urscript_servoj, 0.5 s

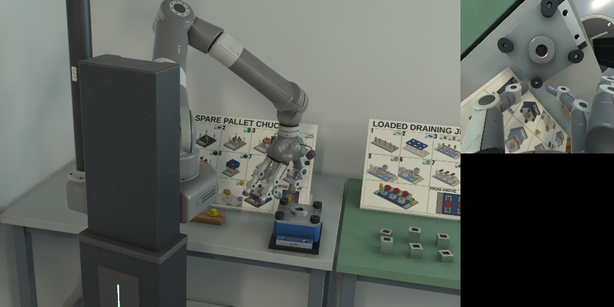R joints -36 54 -74 128 49 67 107, 437 -171 870, 0 0 -100, -90 43 0, 34, tips 0 -30 175, 30 121 160, 0 27 178, -30 124 157. Torso joints 742. Base. Camera -1125 -732 1575, 85 41 -34, 44 -90 3
servoj([-0.6269, 0.9389, -1.2832, 2.2300, 0.8485, 1.1662, 1.8760])
rq_move(199)
set_thumb([0.000, -0.030, 0.175])
set_index([0.030, 0.121, 0.160])
set_middle([0.000, 0.027, 0.178])
set_ring([-0.030, 0.124, 0.157])
set_torso([0.742])
set_base([0.000, 0.000, 0.0000])

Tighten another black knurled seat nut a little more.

servoj([-0.6161, 0.9563, -1.2570, 2.2313, 0.8838, 1.1514, 1.8676])
rq_move(195)
set_thumb([0.000, -0.031, 0.176])
set_index([0.030, 0.125, 0.156])
set_middle([0.000, 0.028, 0.178])
set_ring([-0.030, 0.125, 0.157])
set_base([0.000, 0.000, 0.0002])
